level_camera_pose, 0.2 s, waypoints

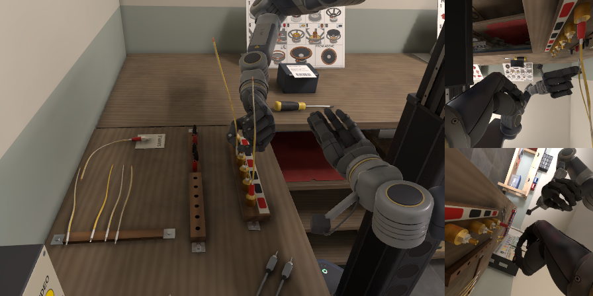R 39 374 555, -64 37 -67, 72 -2 -70, 0, tips 18 37 106, 19 51 108, 7 45 63, -10 43 57, -22 41 52. L 182 297 543, -46 -46 76, -39 -66 -64, 0, tips 15 -41 123, 22 -51 126, 4 -50 125, -12 -51 122, -27 -53 109. Base. Camera 493, 2 56 83, 100 -3 0
R510594389436537433572498430000t500500500i500500500m500500500r500500500l500500500 L546574386454454576461434436000t500500500i500500500m500500500r500500500l500500500 B500500500

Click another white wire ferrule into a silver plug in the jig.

R514598388439530427577502436000t500504498i501496497l501500500 Lt500498499i499503499
